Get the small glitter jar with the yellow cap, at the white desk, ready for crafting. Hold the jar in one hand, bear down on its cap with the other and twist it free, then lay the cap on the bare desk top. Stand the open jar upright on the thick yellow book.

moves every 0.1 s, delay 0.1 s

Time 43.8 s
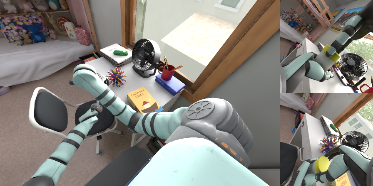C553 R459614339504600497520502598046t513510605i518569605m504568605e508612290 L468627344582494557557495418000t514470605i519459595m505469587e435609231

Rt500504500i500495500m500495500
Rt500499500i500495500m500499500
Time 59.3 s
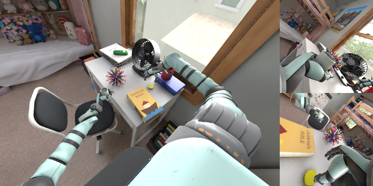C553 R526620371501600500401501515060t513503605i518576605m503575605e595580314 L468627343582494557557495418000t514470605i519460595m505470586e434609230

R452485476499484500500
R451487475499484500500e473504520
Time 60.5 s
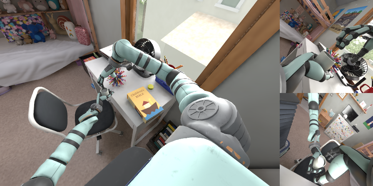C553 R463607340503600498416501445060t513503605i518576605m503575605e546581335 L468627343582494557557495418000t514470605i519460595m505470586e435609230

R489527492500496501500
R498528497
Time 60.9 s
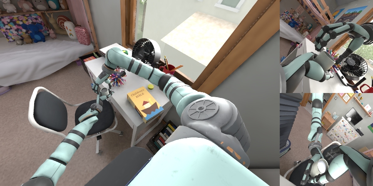C553 R460618338502600497418500442060t513503605i518576605m503575605e543588331 L468626343582494557557495418000t514470605i519460595m505470586e435609230

R500502499
hold
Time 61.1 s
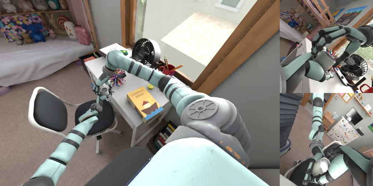C553 R460619338502600498418500442060t513503605i518576605m503575605e543588331 L468626343582494557557495418000t514470605i519460595m505470586e435609230

hold
R500497499499500500500t500503500i500497500m500497500
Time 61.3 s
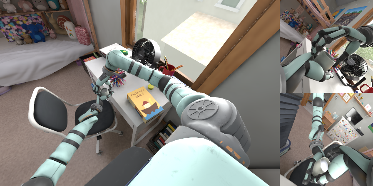C553 R460619338502600498418500443060t513503605i518576605m503575605e544588331 L468626343582494557557495418000t514470605i519460595m505470586e435609230

R500496500t500508500i500492500m500492500
R500497499499500500500t500512500i500488500m500488500
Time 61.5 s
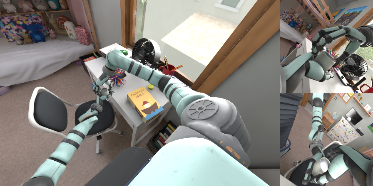C553 R460618338502600496418500442055t513505605i518573605m503572605e543588331 L468626343582494557557495418000t514470605i519460595m505470586e435609230

Rt500511500i500488500m500488500
Rt500511500i500488500m500488500
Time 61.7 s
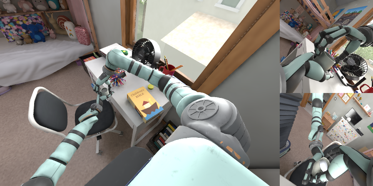C553 R460618338502600496418499443040t513512605i518565605m503564605e543588331 L468626343582494557557495418000t514470605i519460595m505470586e435609230

Rt499500500i500493500m500494500
Rt500506499i499497499m500500499
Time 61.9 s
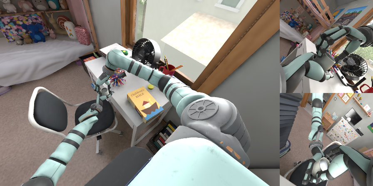C553 R460618338502600496418499443036t513513605i518562606m503561606e543588331 L468626343582494557557495418000t514470605i519460595m505470586e435609230

Rt501516497i499493498m500499498
Rt502523495i499489497m501497498
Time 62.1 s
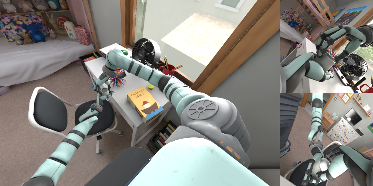C553 R460618338502600496418499442035t513514604i518562605m503562605e543588331 L468626343582494557557495418000t514470605i519460595m505470586e435609230

Rt502520495m501495498
R500498499t502522494i499485496m500491498
Rt502522495i499484496m500491498
hold
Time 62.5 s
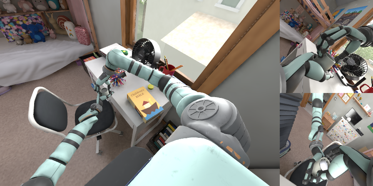C553 R460618338502600496418500442034t513515604i518562605m503561605e543588331 L468626343582494557557495418000t514470605i519460595m505470586e434609230

hold
Lt497505500i501494505m499495507
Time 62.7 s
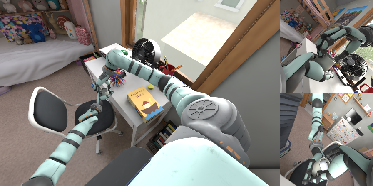C553 R460618338502600496418500442033t513515604i518561605m503561605e543588331 L468626343582494557556495418000t514470605i519460595m505470586e434609230

Lt496515500i502488505m499489510
Lt495524500i502488505m500489510
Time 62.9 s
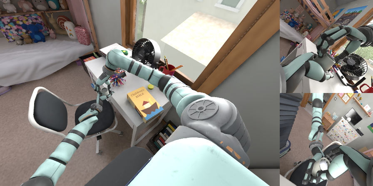C553 R460618338502600496418500442034t513515604i518561605m503560605e543588331 L468626343582494557556495418000t513473605i519456598m504467590e434609230

Lt496526499i501485505m500487509
Lt497521498i498485504m499486508
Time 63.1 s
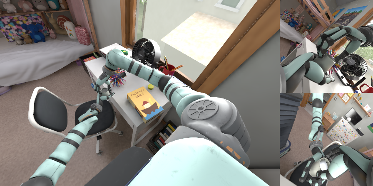C553 R460618338502600496418500442033t513515604i518561605m503560605e543588331 L468626343582494557556495418021t510487605i521448600m504459596e435609230

Lt498512498i499484503m499486507
Lt499503499i499484501m499485506
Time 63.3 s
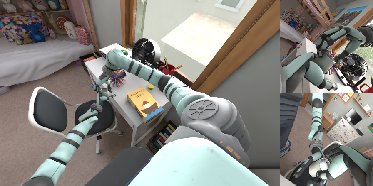C553 R460618338502600496418499442033t513515604i518561605m503560605e543588331 L468626343582494557557495418043t508500604i520438604m504451602e435609230

Lt500499500i499487500m500486503
Lt500497500i499492500m500487501
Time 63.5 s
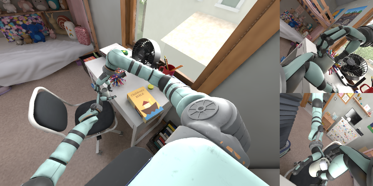C553 R460618338502600496418499443033t513515604i518561605m503560605e543588331 L468626343582494557557495418054t507502604i519428605m503442606e435609230

Li499496501m500488500
Li499498501m500488500
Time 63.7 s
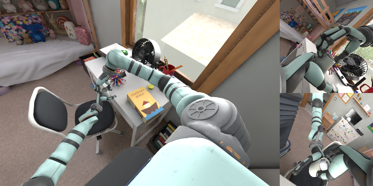C553 R460618338502600496418499443033t513515604i518561605m503560605e543588331 L468626343582494557557495418059t508500604i519423604m503434606e435609230

Lm500489499
R501497499
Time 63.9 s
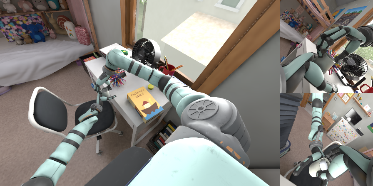C553 R460618338502600496418499443033t513515604i518561605m503560605e543588331 L468626343582494557557495418063t508499604i518422605m503426606e435609230

R507490503502500501500
R515481507504500502500
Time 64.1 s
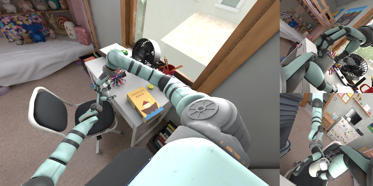C553 R460618338502600496418500442033t513515604i518561605m503560605e545587332 L468626343582494557557495418065t508499604i518422605m503422605e435609230

R527477511503501501500
R537477513501503501500
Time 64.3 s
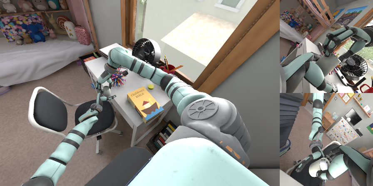C553 R465613341500600499418500443033t513515604i518561605m503560605e551584333 L468626343582494557557495418065t508499604i518422605m503421605e435609230

R544486504500507500500t500523494m501493498
R548494494500510500500e550497489
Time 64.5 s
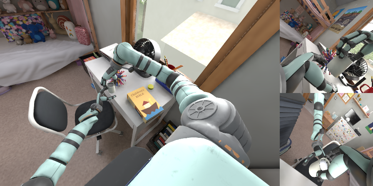C553 R471610343500600500417500445033t513515604i518561605m503560605e555583333 L468626343582494557557495418065t508499604i518422605m503421605e435609230

R549498489500511500500e552498483
R550500488500512499500e553494479
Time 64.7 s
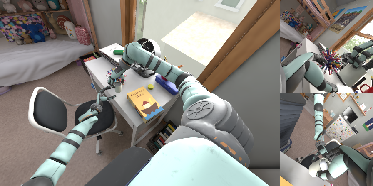C553 R484609342499600501412500453033t512515604i518561605m503561605e573582328 L468627343582494557557495418065t508499604i518422605m503421605e434609230

R550501487499512499500e552491475
R550501487499512499500e551490471
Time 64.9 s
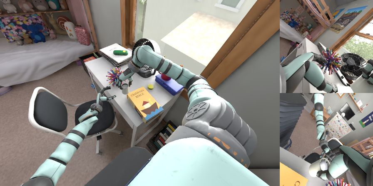C553 R495609340499600501408500461033t512515604i518561605m503561605e585580323 L468627343582494557557495418065t508499604i518422605m503421605e434609230

R550501488499512499500e548490467
R547502489499512499500e543493463
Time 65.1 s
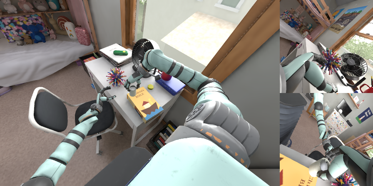C553 R506609337499600501405500470033t512515604i518561605m503561605e596578315 L468627343582494557557495418065t508499604i518422605m503421605e434609230

R538511490500509499500
R526520492500506499500
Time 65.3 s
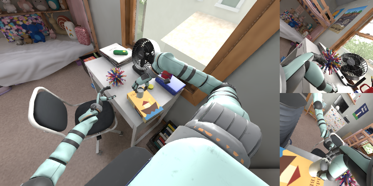C553 R516611335500600501402500478033t512515604i518561605m503561605e603578307 L468627344582494557557495418065t508499604i518422605m503421605e434609230

R513521496t503522494i500486496
R504516499
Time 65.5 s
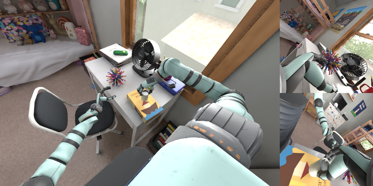C553 R520616334500600500402500482033t512515604i518561605m503561605e604581303 L468627344582494557557495418065t508499604i518422605m503421605e434609231

R500508499
R500501498500501500500
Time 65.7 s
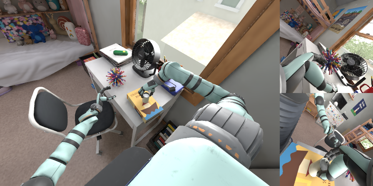C553 R521619334500600500402500482033t513515604i519561605m504561605e604582302 L468627344582494557557495418065t508499604i518422605m503421605e434609231

hold
hold
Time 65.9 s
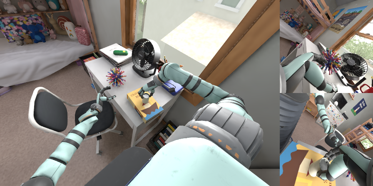C553 R521620334500600500402500483033t513515604i519561605m504561605e605582302 L468627344582494557557495418065t508499604i518422605m503421605e434609230

R500499499
R500500499
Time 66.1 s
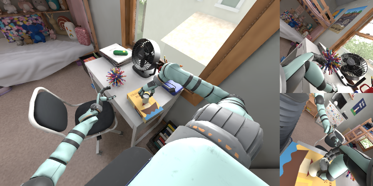C553 R521620334500600500401500483033t513515604i519561605m504561605e605582302 L468627344582494557557495418065t508499604i518422605m503421605e434609231

R500502499
R500503499
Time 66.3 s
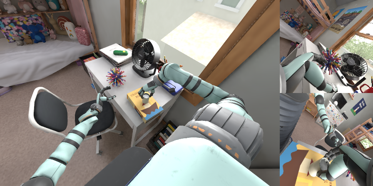C553 R521620334500600500401500483033t513515604i519561605m504561605e605583302 L468627344582494557557495418065t508499604i518422605m503421605e434609231

R500502499
R500502499
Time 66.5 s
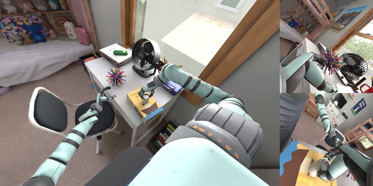C553 R521621334500600500401500483033t513515604i519561605m504561605e604583302 L468627344582494557557495418065t508499604i518422605m503421605e434609231

R500503499
R500503499
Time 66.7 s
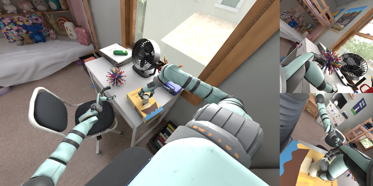C553 R521622334500600500401500483033t513515604i519561605m504560605e604584302 L468627344582494557557495418065t508499604i518422605m503421605e434609231

R500498499
hold
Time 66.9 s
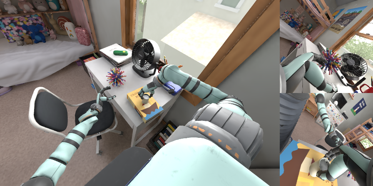C553 R521622335500600500401500483033t513514604i519560605m504560605e604584302 L468627344582494557557495418065t508499604i518422605m503421605e434609231

hold
hold
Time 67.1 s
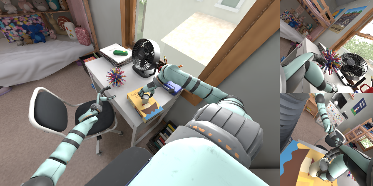C553 R521622334500600500401500483033t513514604i519560605m504560605e604583302 L468627344582494557557495418065t508499604i518422605m503421605e434609231

hold
hold
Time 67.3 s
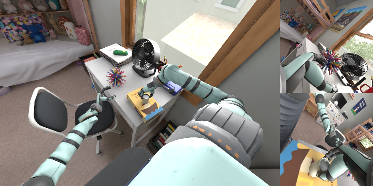C553 R521622334500600500401500483033t513515604i519560605m504560605e604583302 L468627344582494557557495418065t508499604i518422605m503421605e434609231

R500498499t501513498i499493499m500496499
Rt500501500i500499500m500499500
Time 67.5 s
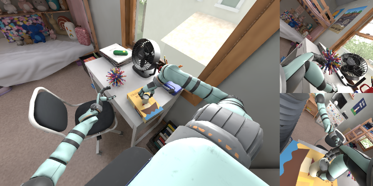C553 R521622334500600500401500483033t513514604i519560605m504560605e604583302 L468627344582494557557495418065t508499604i518422605m503421605e434609231

R500497498t500499500i500501500m500501500
Rt500499500i500501500m500502500
